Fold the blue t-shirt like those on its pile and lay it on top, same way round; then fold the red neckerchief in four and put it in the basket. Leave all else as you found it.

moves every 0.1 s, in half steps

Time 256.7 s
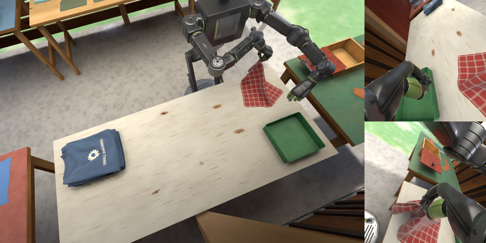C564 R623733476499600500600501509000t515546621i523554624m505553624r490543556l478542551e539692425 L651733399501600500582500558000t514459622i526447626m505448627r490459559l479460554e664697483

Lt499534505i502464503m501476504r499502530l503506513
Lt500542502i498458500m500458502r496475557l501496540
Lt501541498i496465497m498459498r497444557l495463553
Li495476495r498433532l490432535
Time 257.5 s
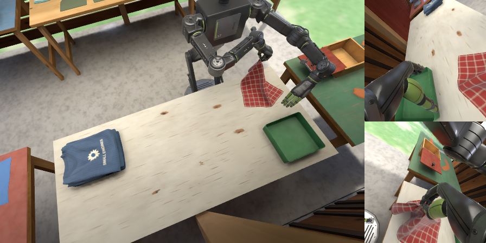C564 R623733476499600500600501509000t515546621i523554624m505553624r490543556l478542551e539692425 L651733399501600500582500558096t515512623i521394624m504394626r487394622l472397603e664697483

R497506503 L495506507t500489501i500512501m500511499l500509504
R495510504502498499500 L492514512501502502500t500485501i500513501m500511500r500512500
R495514507 L487520519t500488500i500510500m500512500r500512500l500512502
R495518507500498500500 L485526523500504500500t500488500i500511500m500512500r500513500l500512501
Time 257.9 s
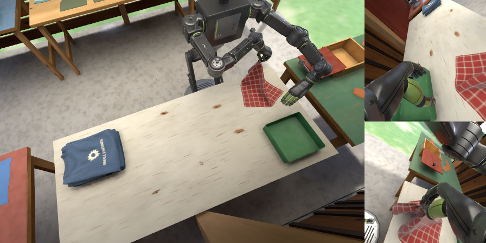C564 R622735477500600500600500510000t515546621i523554624m505553624r490543556l478542551e539693425 L649736402500600500582500557069t515495624i521412626m504410625r488411621l472414610e666699485

R495520507 L484530524t500487500i500510500m500512500r500512500
R494522508500498500500 L484532524500504500500t500488500i500511500m500512500r500512500l500502499
R494522508e497506500 L485532523500504500500t500498500i500501500m500501500r500504500
R495522507499498498500 L487534522500504500500t501486498i500508499m500504499r500504500l500502500
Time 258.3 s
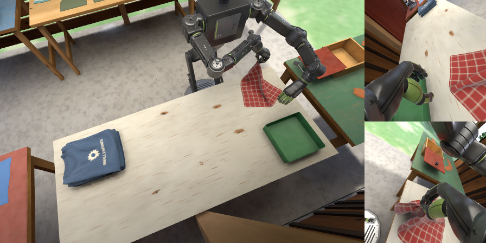C564 R622740478499600500599500511000t515546621i523554624m505553624r490543556l478542551e538696426 L647743407500600500584500554049t515484624i521421626m504420626r488423621l472420609e668704490

R495522507499496498500 L485536523500504500500t500497500i500504500m500504500r500502500l500504500
R494522508 L487536522500504500500m500505500r500503500
R492522506500498500500 L488534520500504500500t500499500i500502500m500501500
R494524505502498499500 L489536517501504502500t500501500i500501500m500502500
